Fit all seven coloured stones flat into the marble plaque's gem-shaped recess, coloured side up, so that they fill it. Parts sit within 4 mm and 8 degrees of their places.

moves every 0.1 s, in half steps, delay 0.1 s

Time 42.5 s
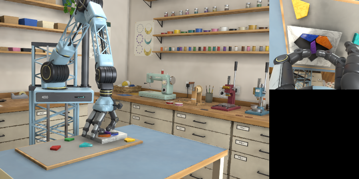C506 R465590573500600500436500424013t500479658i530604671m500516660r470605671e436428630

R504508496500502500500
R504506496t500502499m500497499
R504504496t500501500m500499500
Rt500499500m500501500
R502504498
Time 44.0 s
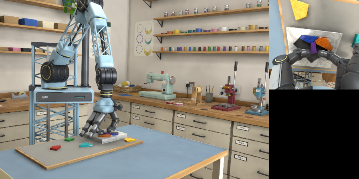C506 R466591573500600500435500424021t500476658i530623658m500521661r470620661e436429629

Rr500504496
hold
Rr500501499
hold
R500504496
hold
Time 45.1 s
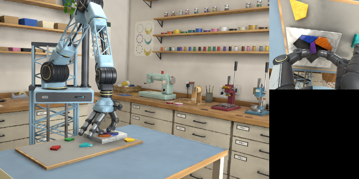C506 R466590572500600500435500424021t500477658i530624657m500521661r470625657e436429629

R500480496t500498500m500501500
R489472487500506500500t500495500m500505500
R476470474500514500500t500493500m500507500
R463478458500522500500t500494500
R452490445502528502500
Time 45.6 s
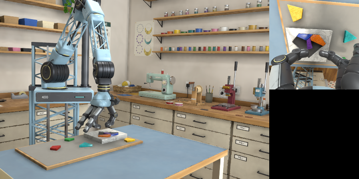C506 R462583569501600499430500429030t500472658i530624657m500526661r470625657e433425631

R439500434502536502500
R431504425500540500500
R426502421500542500500m500500499
R426504423500542500500
R433504426500540500500
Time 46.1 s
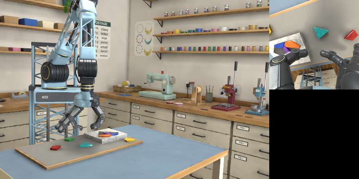C506 R445582551500600500409501458035t500470658i530624657m500528660r470625657e429427623

R435504430498536502500
R441504436498532502500
R448504443500530500500
R454502449500528500500
R461502455498524500500e495504492
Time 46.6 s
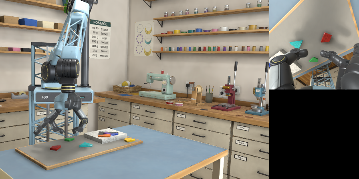C506 R428582534501600501401501489035t500470658i530624657m500528660r470625657e427432613

R469502462498520500500e496502494
R474504470500518502500
R480506477500514502500
R489512485498510502500
R495522492498508502500
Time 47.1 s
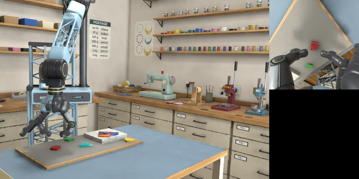C506 R419583524501600501400501506035t500470658i530624657m500528660r470625657e428436609

R502530498
R502532498500502500500
R500526496
R498516494
R500512494
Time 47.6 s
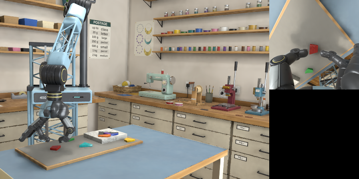C506 R418589523500600500400500509035t500470658i530624657m500528660r470625657e429439605

hold
hold
hold
hold
hold
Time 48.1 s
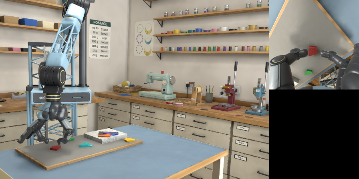C506 R418590522501600500400501509035t500470658i530624657m500528660r470625657e429440605

hold
R502502502
hold
hold
hold
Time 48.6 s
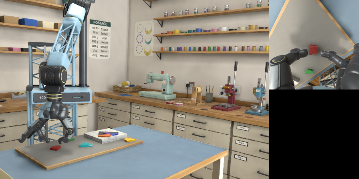C506 R418590523501600500400500509035t500470658i530624657m500528660r470625657e429440605

hold
R504502502
R504508502
R502520500
R502526500
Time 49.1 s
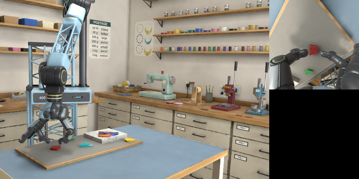C506 R418591523500600500400500509035t500470658i530624657m500528660r470625657e429440605

R504524500
R504516502
R502510500
R502508500
hold
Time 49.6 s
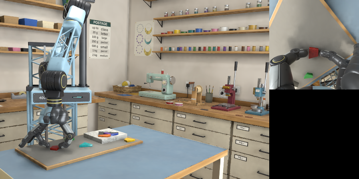C506 R418595523500600500400500509035t500470658i530624657m500528660r470625657e430442603

hold
Rt500502500m500499500
Rt500505500m500495500
Rt500505500
Rt500504500m500495500
Rt500503500m500495500
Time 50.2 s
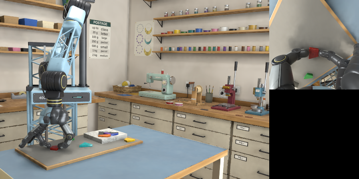C506 R418595523500600500400500509027t500474658i530624657m500524660r470625657e430442603

Rt500503500m500495500
Rt500498500m500500501
Rt500500498i500498502m500497498r500497503
Ri500495504r500493506
Rt500502499i500493506m500496498r500493506
Ri500492506r500494505
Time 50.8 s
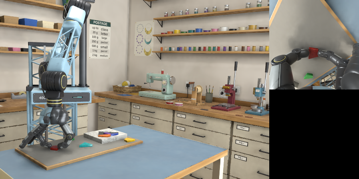C506 R418595523500600500400500509024t500473658i530621660m500521660r470621660e430442603

Ri500493505m500497499r500494504
Ri500493505r500495504
R502502500i500495504r500495503
Ri500496503r500495503
hold
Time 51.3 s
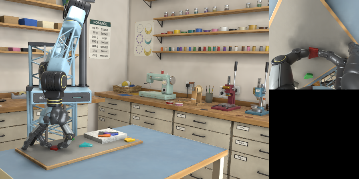C506 R418595523500600500400500509024t500474658i530612667m500521660r470613666e430442603

R502502500
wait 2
R502496500
R502488500
R502476500
R502466500500498500500
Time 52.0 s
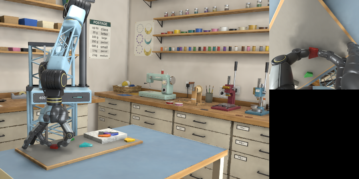C506 R418593523500600500400500509024t500474658i530610668m500521660r470610668e430441604

R509462507500488500500
R517464515500476500500
R528468524500460502500
R538476531500446502500
R547488539500434500500
